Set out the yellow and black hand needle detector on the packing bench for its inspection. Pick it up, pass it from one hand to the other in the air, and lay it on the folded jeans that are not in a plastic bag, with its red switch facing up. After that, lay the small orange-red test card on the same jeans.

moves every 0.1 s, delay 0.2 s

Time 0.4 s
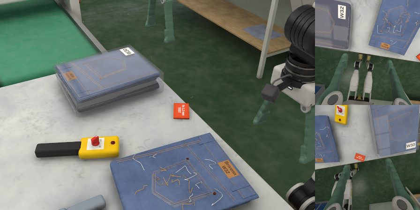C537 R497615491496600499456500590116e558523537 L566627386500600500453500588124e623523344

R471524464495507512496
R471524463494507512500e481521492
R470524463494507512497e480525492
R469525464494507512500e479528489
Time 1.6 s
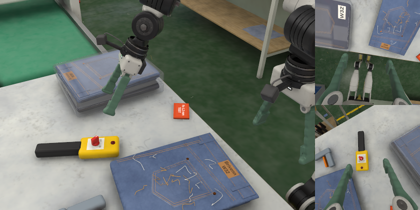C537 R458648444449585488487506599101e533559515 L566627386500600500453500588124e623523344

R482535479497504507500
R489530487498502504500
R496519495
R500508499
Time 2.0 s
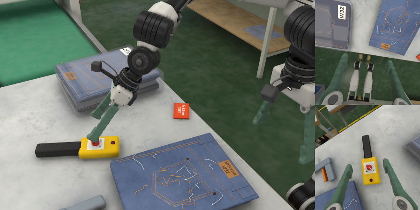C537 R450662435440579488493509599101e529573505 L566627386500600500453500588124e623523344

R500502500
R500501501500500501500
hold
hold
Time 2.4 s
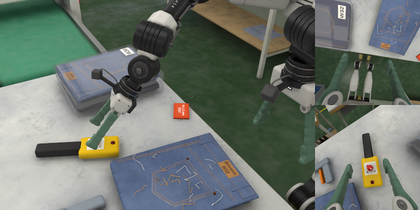C537 R450664435439578488493510599101e529574505 L566627386500600500453500588124e623523344

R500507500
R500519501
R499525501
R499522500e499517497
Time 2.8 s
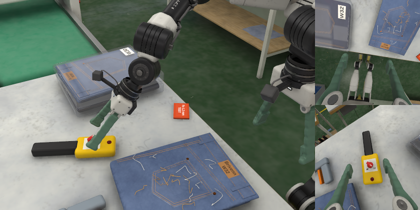C537 R450668435439578488493510599101e529576504 L566627386500600500453500588124e623523344

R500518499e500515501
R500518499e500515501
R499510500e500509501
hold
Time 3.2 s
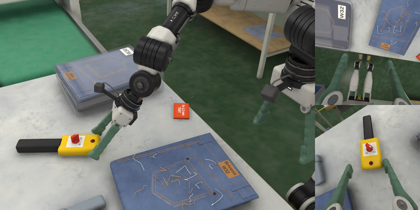C537 R450676435439578488493509599101e529583503 L566627386500600500453500588124e623522344

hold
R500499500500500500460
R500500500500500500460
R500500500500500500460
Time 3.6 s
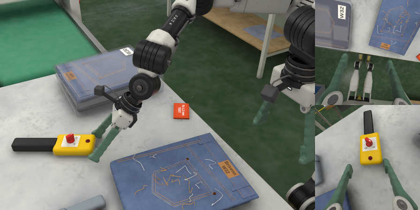C537 R450678435439578488493509599101e529584504 L566627386500600500453500588124e623523344

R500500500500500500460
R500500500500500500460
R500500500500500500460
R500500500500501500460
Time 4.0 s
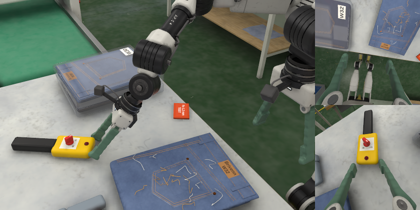C537 R450678435439578488492509599063e529584504 L566627386500600500453500588124e623523344

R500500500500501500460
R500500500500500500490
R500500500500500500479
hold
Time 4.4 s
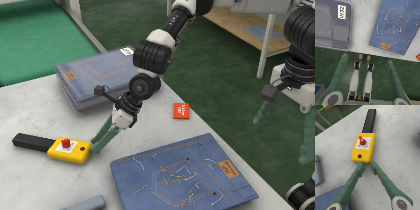C537 R450678435439578488493509599009e529584504 L566627386500600500453500588124e623523344

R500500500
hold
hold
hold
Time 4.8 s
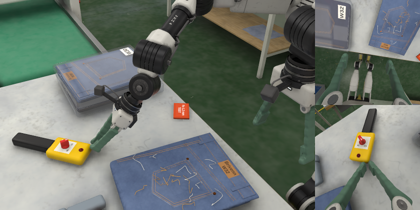C537 R450678435439578488493510599000e529584504 L566627386500600500453500588124e623523344

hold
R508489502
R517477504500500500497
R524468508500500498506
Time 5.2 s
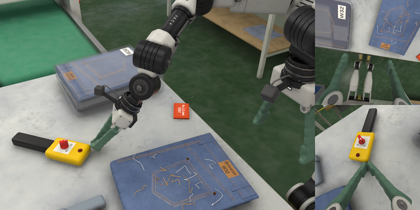C537 R451676435439578488493509599000e529582505 L566627386500600500453500588124e623523344

R527466512501500495518
R527465517502500492500
R527467521503499488523
R526468526503499486500
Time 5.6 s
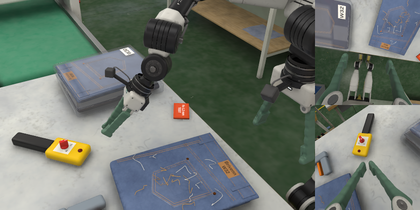C537 R462661440444582489493509599018e530572514 L566627386500600500453500588124e623523344

R525469530503500486522
R524470532504500486500e507482518
R524471533504500486523e508480516
R523472534504500486500e511470514
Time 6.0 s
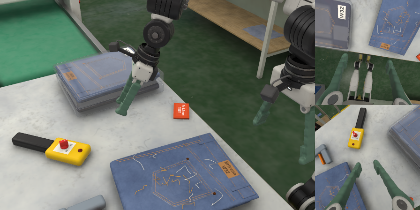C537 R473648452460591491493506600048e533563523 L566627386500600500453500588124e623523344

R522471534503500486522e514462511
R523471534503500486500e516461509
R523471535504500486522e517462506
R523471535504499486500e518462503
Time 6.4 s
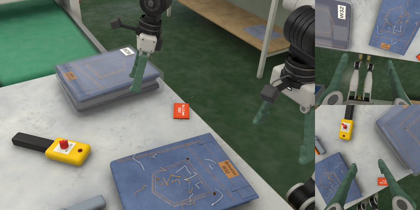C537 R483635467479598495494504600077e539549530 L566627386500600500453500588124e623523344

R522471534503499486516e519463500
R520472531502500489500e520466501
R518476527502500493500e519472503
R511486516502500496500e512483501
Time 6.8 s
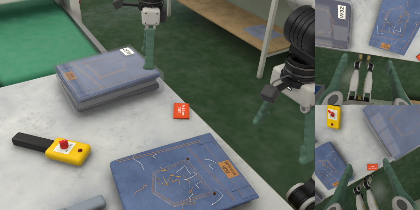C537 R493623481497600498493501600101e548533532 L566627386500600500453500588124e623523344

R504496506
hold
hold
hold
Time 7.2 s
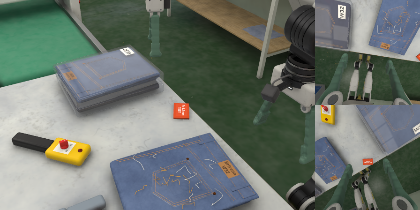C537 R496620485500600500493500600101e551529532 L566627386500600500453500588124e623523344

hold
R500499500
R499499500
R498499502499501500500
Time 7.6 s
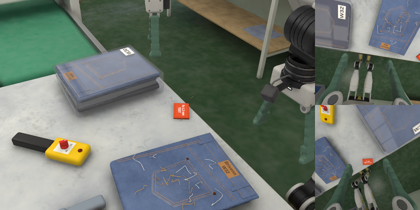C537 R496619485500600500493500600101e551529532 L566627386500600500453500588124e623523344

R498499504499501501500
R497498506499501501500
R496496508499501501500
R495496509498501502500
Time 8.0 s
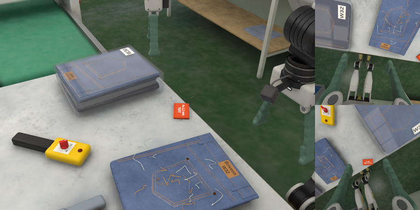C537 R495619487499600499494501600101e551529534 L566627386500600500453500588124e623523344

R494496510498501502500
R494495512497502502500
R494495514497502503500e508499515
R493495515497502503500
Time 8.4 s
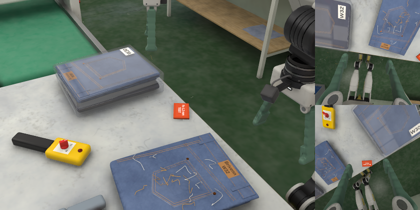C537 R492617491496600495497504600101e553530539 L566627386500600500453500588124e623523344

R492495516497502503500
R492495518496503503500
R492495519496503503500e510504520
R492496520495503503500e511504520
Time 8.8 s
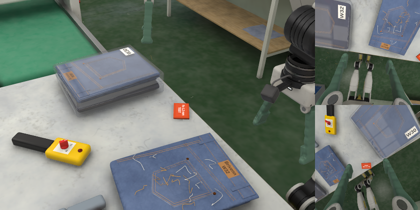C537 R489615499491599490500510600101e557531546 L566627386500600500453500588124e623523344

R492496520495503504500e511506521
R493497521495503504500e511508522
R493498521495502504500e512510523
R492500521494502504500e512512523
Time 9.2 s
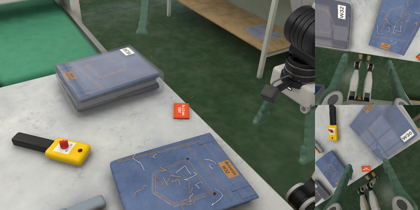C537 R486613508486598483503517598101e562534556 L566627386500600500453500588124e623523343

R493501521494503504500e512514523
R493503520494503504500e512516523
R493504519493503504500e511519523
R493506518493502504500e511522523
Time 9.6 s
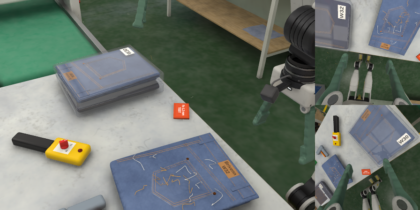C537 R483613517479594475506527596101e567540566 L566627386500600500453500588124e623523343

R494508516493502504500e511523522
R494510513492502504500e510525520
R493511510492502504500e510527519
R493514507492501504500e508530517
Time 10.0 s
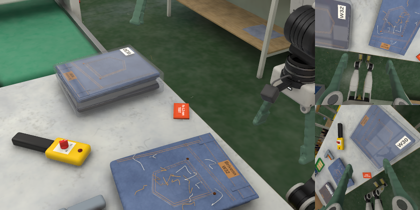C537 R480617524472589465507539592101e571550575 L566627386500600500453500588124e623523343

R493515503492501505500e506533515
R492516500491501505500e505535513
R492516495491500504500e503535510
R491517490491499504500e500535506
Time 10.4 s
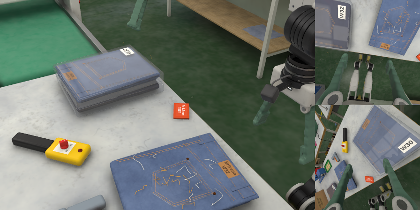C537 R477623526466582454505551586101e574564582 L566627386500600500453500588124e623523344

R491518485491498504500e498537504
R490516479491498505500
R490516474491498505500e495539498 Le500500500
R489514468490497505500e492539494
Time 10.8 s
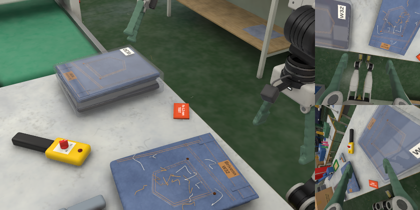C537 R473631519463573442499562578101e574579583 L566627386500600500453500588124e623523344

R488511460490496505500
R488510456491496505500
R489506452491495506500
R490503447491495506500e485530481
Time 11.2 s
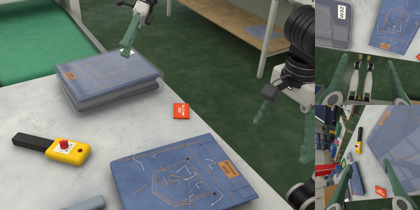C537 R468636503461561431490572569101e569596579 L566627386500600500453500588124e623523344

R491499442492494506500e484525478
R493494438492493507500e481524474
R495490434492493507500e480523471
R498486431492493507500e479520468
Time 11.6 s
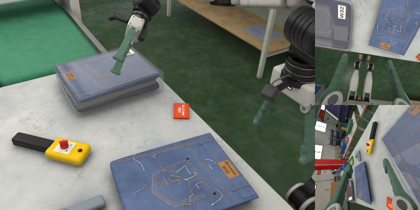C537 R464635478463548420477578558101e561608568 L566627386500600500453500588124e623523344

R500481429493492508500e478516465
R503477428493492508500e478513463
R503486436496494503500e479506465
R501498449499497497500e481498469
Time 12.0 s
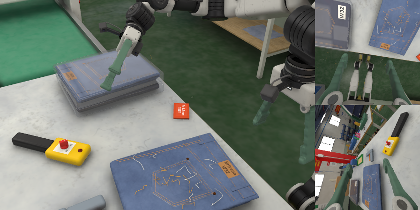C537 R464628447469535412462580545101e551615553 L566627386500600500453500588124e623523344

R499504458501499493500e482494470
R499505461502500493500e483492471
R501504461503500494500e484489472
R501502461504500495500e485486472
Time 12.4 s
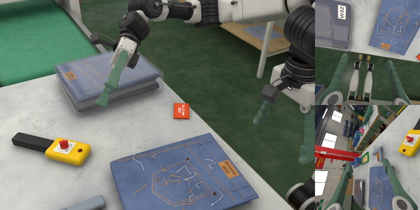C537 R464628426475538411466583545101e542613539 L566627386500600500453500588124e623523344

R501501463504501495500e485484472
R501499465505501496500e486482472
R500497467505501498500e487480473
R500496469506501498500e489479472
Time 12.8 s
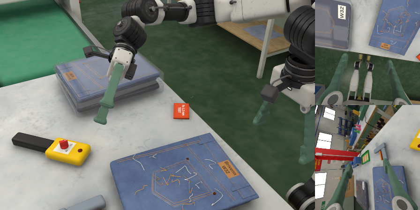C537 R464629409477545413473582550101e535606526 L566627386500600500453500588124e623523344

R499495472506501499500e490478472
R500502475507502498500e492478474
R502515480509503495500e495481475
R503522485510503494500e496484474
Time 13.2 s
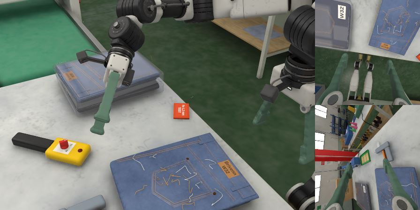C537 R464628397478553418476578557101e531597515 L566627386500600500453500588124e623523344

R502523489510504495500e497484477
R500521493510505496500e498483479
R497517496509505496500e498483477
R495514498509505497500e499482477
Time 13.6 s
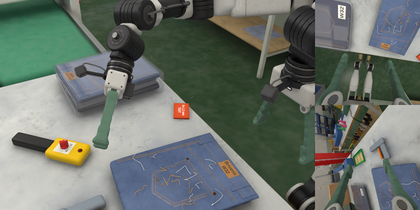C537 R464638391478566428486571569101e529590504 L566627386500600500453500588124e623523344

R494512500509506498500e500482479
R492508502509506500500e501483481
R490505504509506500500e503483480
R489503506508506501500e502484482
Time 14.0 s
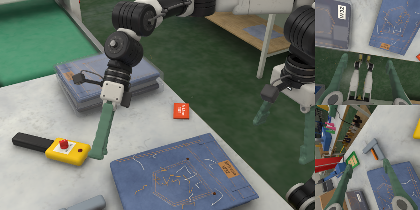C537 R461643391475575439494562579101e529582495 L566627386500600500453500588124e623523344

R489500506507507501500e502484483
R492501505507506501500e502485482
R490503510509506502500e505487484
R482505526513509504500
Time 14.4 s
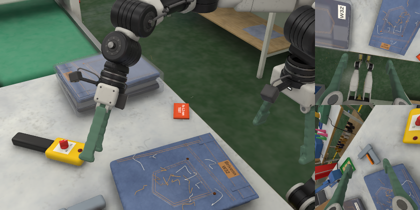C537 R457643394469581450501552585101e530576487 L566627386500600500453500588124e623523344

R476502538516511506500
R475499542517512507500
R478494540515511507500
R481491538514510507500
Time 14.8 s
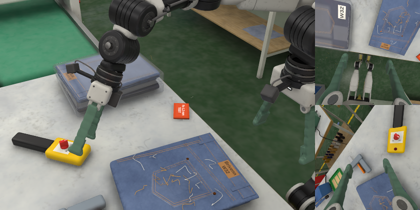C537 R448644408457586474511534593101e532571481 L566627386500600500453500588124e623523344

R483488535513509507500
R486486531512508507500
R489486528511508506500
R491487525509507505500
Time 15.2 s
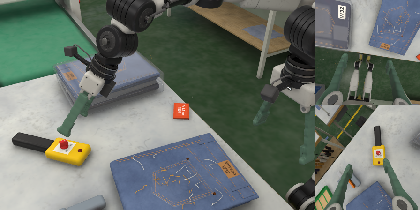C537 R441639423446584497521517596101e533568477 L566627386500600500453500588124e623523344

R493488520507505504500
R494489516506504503500
R496491513505504503500
R497493510504503503500
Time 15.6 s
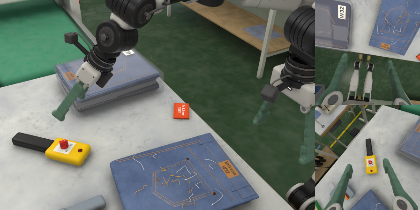C537 R437634433442581510528508596101e535566474 L566627386500600500453500588124e623523344

R498496506
R499498503501501500500
R500500501
hold
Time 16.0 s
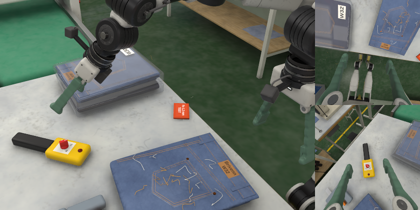C537 R436632436440579515531506595101e535565473 L566627386500600500453500588124e623523344

hold
hold
R500503500 L500503500
R500510500e496514503 L500509500e498509498
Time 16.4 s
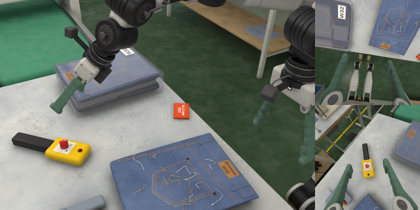C537 R436632436440579515531505595101e535565472 L566627386500600500453500588124e623523344

R500518500e494527506 L500517500e497518497
R500526501e492534507 L500523500500500499500e495525495
R499527500e493535508 L499526500e494527494
R499525500500500500500e493533506 L500525500e494526493
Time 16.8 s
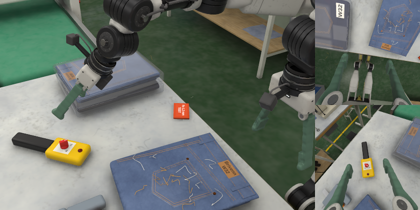C537 R437640436441579515531505595101e533575474 L566634386501600500453500588124e622530342

R500521500e495528505 L501521500e496523494
R500519500e495526505 L500519500e496523494
R500519500e495527504 L500519500e496523495
R499520500e495528505 L499520500e496524494
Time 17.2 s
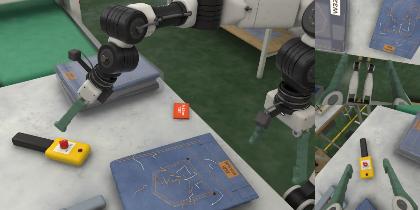C537 R437650436441579515531505595101e530588477 L566644386501600500453500589124e619541340

R500521500e495529505 L499520500e495525494
R500518500e495529505 L500519500e495525494
R500512500e495527503 L500514500e497521494
R500505500500500501500e497520502 L500506500500500501500e499513497
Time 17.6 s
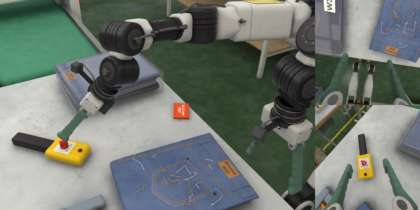C537 R436658436441579515531505595101e528601479 L566653386501600500453500588124e617552337

Re499509500
hold
hold
hold
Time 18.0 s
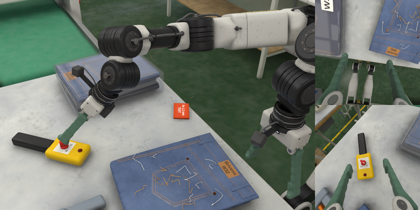C537 R436659436440579515531505595101e527606479 L566654386500600500453500588124e617555336

R487509495 L500501500
R475517490
R477524491
R485529494500500500500
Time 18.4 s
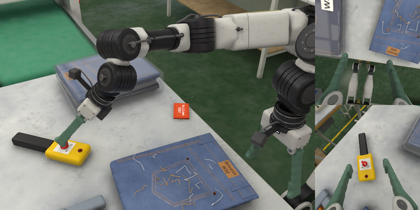C537 R431663434441579515531505595101e529606473 L566654386500600500453500588124e617555336

R493529498
R497525499
R499520500
R500515499
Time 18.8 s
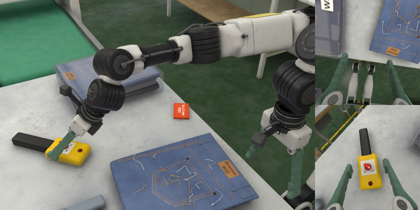C537 R427675432441579516532505595101e530610468 L566654386500600500453500588124e617555336

R500509500
hold
hold
R500500500500500500460
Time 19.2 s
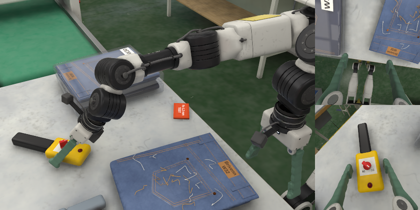C537 R427679432441579516532505595101e530613469 L566654386500600500453500588124e617555336

R500500500500500500460
R500500500500500500460
hold
R500500500500500500460
R500500500500500500460
